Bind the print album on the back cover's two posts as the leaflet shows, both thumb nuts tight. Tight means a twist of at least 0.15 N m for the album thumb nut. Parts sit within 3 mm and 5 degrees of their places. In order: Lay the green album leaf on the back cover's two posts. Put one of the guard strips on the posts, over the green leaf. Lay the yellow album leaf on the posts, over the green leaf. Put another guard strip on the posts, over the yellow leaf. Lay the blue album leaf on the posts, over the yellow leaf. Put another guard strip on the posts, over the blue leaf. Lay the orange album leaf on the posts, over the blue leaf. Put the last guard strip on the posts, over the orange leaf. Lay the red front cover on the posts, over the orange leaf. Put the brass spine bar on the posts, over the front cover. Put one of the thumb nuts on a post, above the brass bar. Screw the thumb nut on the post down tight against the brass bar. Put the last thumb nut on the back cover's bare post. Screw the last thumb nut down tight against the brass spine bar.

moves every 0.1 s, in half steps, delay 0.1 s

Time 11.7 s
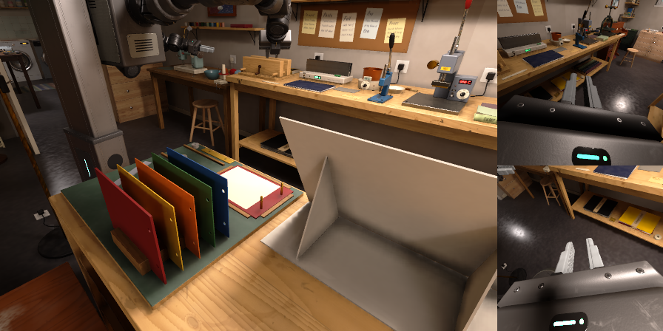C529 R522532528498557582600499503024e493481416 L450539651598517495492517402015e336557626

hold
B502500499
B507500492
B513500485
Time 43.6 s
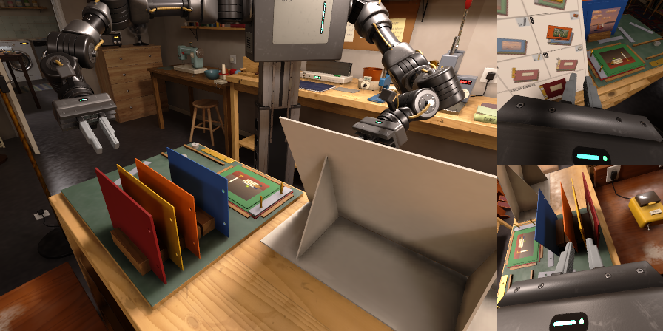C529 R427562374559558443431499427024e399494474 L554572383420548464467515593015e628539467

hold
R504502498
hold
hold
hold
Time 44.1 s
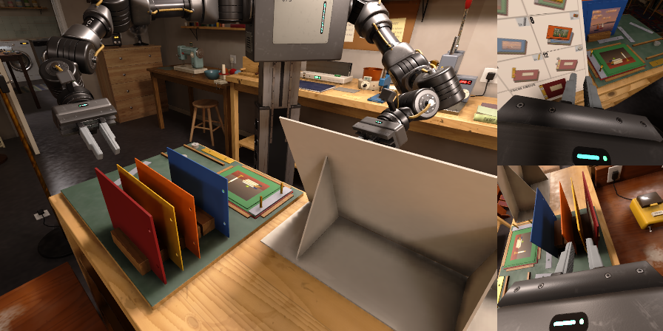C529 R428563372559557444432499427024e400495472 L554572384420548464467515593015e628539467

R511508491
R522518479
R534532466
R541542461
R543542461500498500500
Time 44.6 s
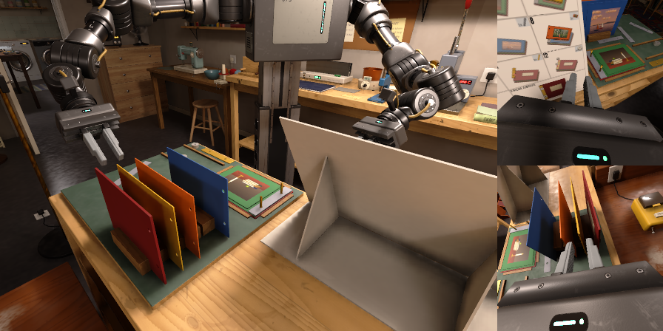C529 R431567369560557444432499427024e403497468 L554572384420548464467515593015e628539467

R536534467
R524522480
R515512487
hold
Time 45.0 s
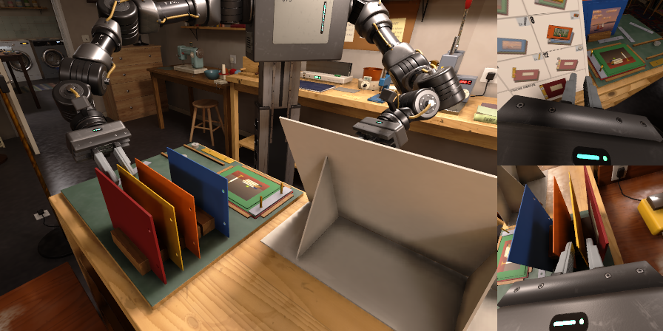C529 R439574362560557444433499426024e409502460 L555572383420548464467515593015e628539467

hold
hold
R500500500500500502476
hold
hold
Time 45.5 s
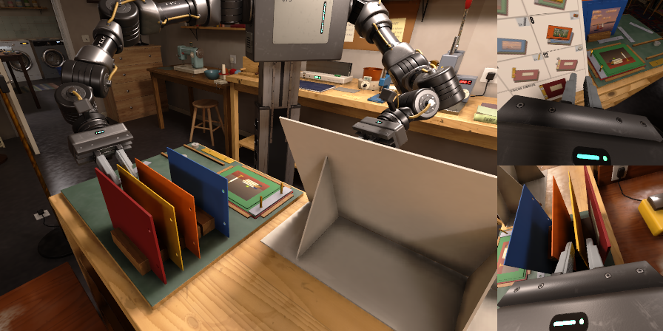C529 R439574361560557444433499426024e410503459 L554572384420548464467515593015e628539467

hold
hold
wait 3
R500492500
R500480500
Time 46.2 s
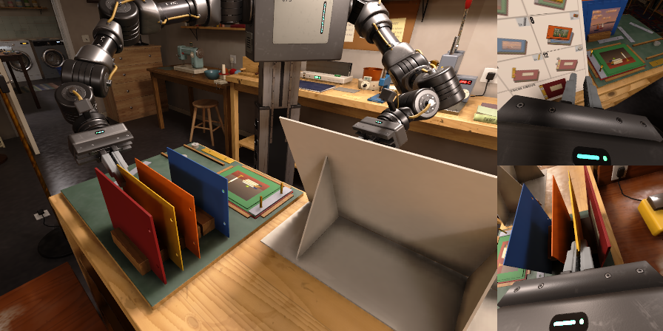C529 R439574361560558444433498426004e410503459 L554572384420548464467515593015e628539467

R500458502500500498500
R502438502502500496500
R502416504504500494500
R504398502506500494500
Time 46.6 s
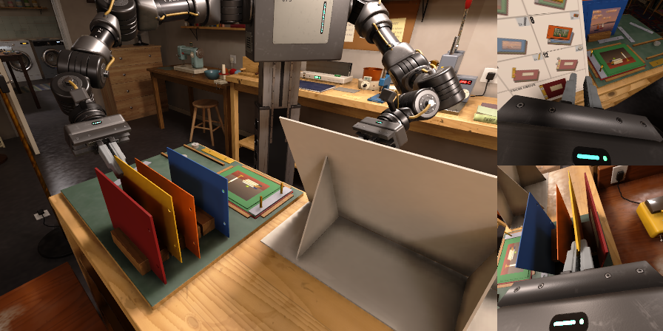C529 R439567361560558445432500426004e408498460 L554572383420548464467515593015e628539467

R502384504507500492500
R506382504509500491500
R509394509513500489500
R515412513515500485500
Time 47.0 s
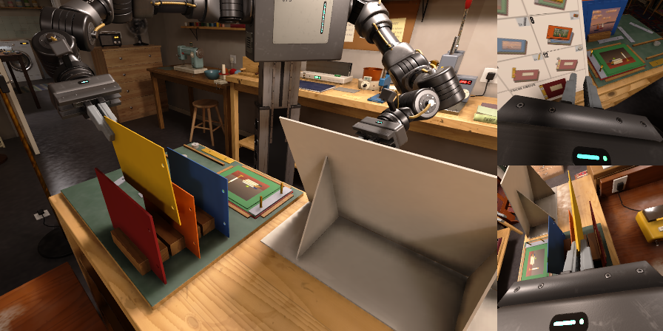C529 R440546362563557447432507427004e406488464 L554572383420548464467515593015e628539467

R522444524521500481500
R530470532524500478500
R537498539528500476500
R541516545532500474500
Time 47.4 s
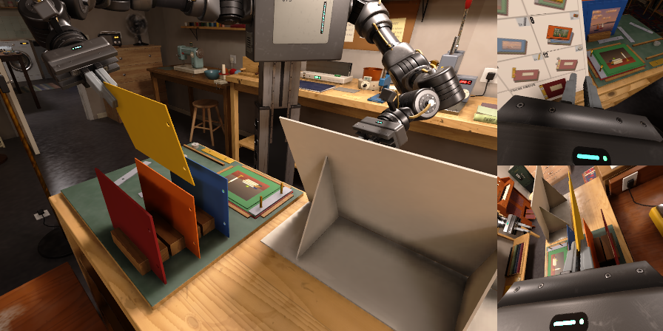C529 R444534366569556455434524429004e405483465 L555572384420548464467515593015e628539467

R543522547532502472500
R543524549532502472500
R543522547532502472500
R543522547532500472500
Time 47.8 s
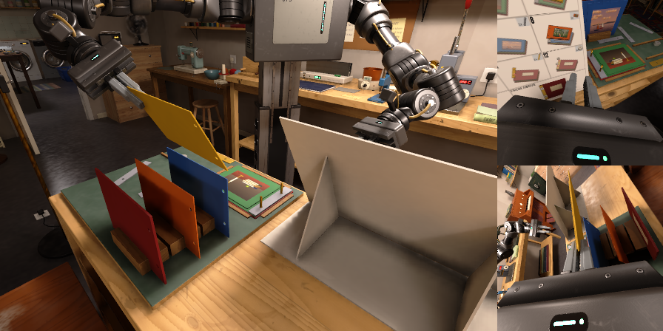C529 R452537375579551466440550438004e403487467 L554572383420548464467515593015e628539467

R543522547532500472500
R543522547532500472500
R543522547532500472500
R541524547532502472500
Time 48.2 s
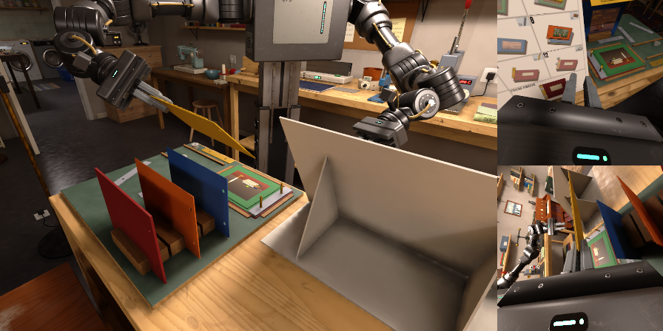C529 R461542385587542476452573452004e402492469 L554572383420548464467515593015e628539467

R539534545534502472500
R537546541534502474500
R537564537534502476500e508544495
R536580535536504476500
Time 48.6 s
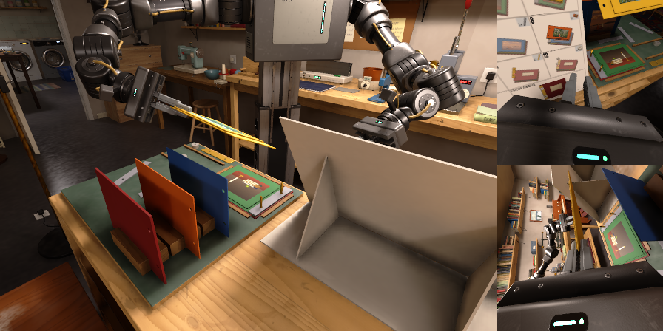C529 R468549393594530483466590472004e401500471 L554572384420548464467515593015e628539467

R534590532538504477500
R530594530536504478500
R526592526531504482500
R523586522525504486500
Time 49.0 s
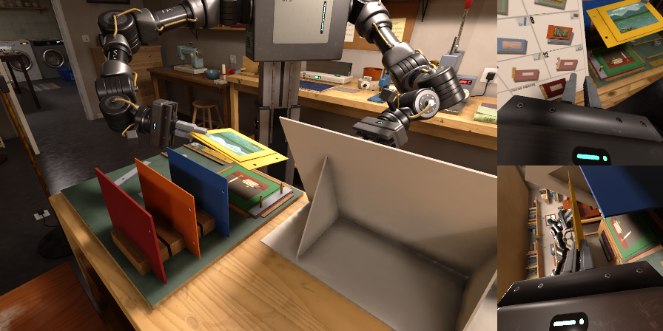C529 R475565400597519487480598496004e404513469 L555572383420548464467515593015e628539467

R517570515519502489500
R511554511510502495500
R506536504506502498500
R502522502
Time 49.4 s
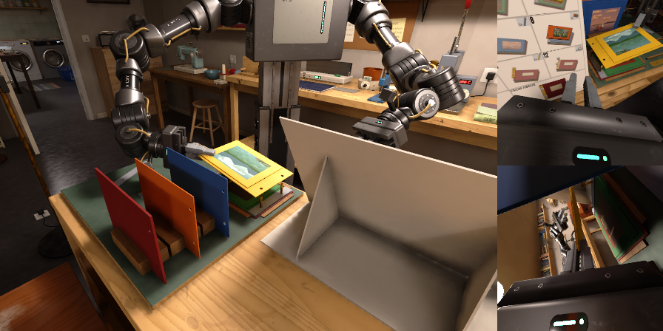C529 R478579403598513488488599509004e410525469 L554572383420548464467515593015e628539467

hold
hold
hold
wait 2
R500500500498500498500
